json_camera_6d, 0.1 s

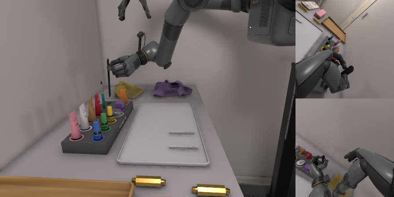R -54 -348 861, 4 95 31, -99 0 14, 96, tips 17 -13 122, 29 106 123, 6 107 125, -18 107 121. L -165 -129 844, -98 16 13, 0 -63 77, 6, tips 16 -29 108, 25 -58 109, 6 -45 66, -13 -41 59. Camera 1108, -4 -95 -31
{"right": {"position": [-0.054, -0.348, 0.861], "rotation": [-0.134, 0.311, -0.941, -0.990, -0.001, 0.140], "gripper": 0.096, "thumb": [0.017, -0.013, 0.122], "index": [0.029, 0.106, 0.123], "middle": [0.006, 0.107, 0.125], "ring": [-0.018, 0.107, 0.121]}, "left": {"position": [-0.165, -0.129, 0.844], "rotation": [-0.205, -0.758, -0.619, -0.003, -0.632, 0.775], "gripper": 0.006, "thumb": [0.016, -0.029, 0.108], "index": [0.025, -0.058, 0.109], "middle": [0.006, -0.045, 0.066], "ring": [-0.013, -0.041, 0.059]}}

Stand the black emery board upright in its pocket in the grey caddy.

{"right": {"position": [-0.054, -0.348, 0.861], "rotation": [-0.134, 0.311, -0.941, -0.990, -0.002, 0.140], "gripper": 0.096, "thumb": [0.017, -0.013, 0.122], "index": [0.029, 0.106, 0.124], "middle": [0.006, 0.107, 0.125], "ring": [-0.018, 0.107, 0.121]}, "left": {"position": [-0.176, -0.135, 0.846], "rotation": [-0.290, -0.832, -0.473, 0.033, -0.503, 0.864], "gripper": 0.002, "thumb": [0.016, -0.030, 0.107], "index": [0.025, -0.054, 0.108], "middle": [0.006, -0.044, 0.066], "ring": [-0.014, -0.041, 0.059]}}
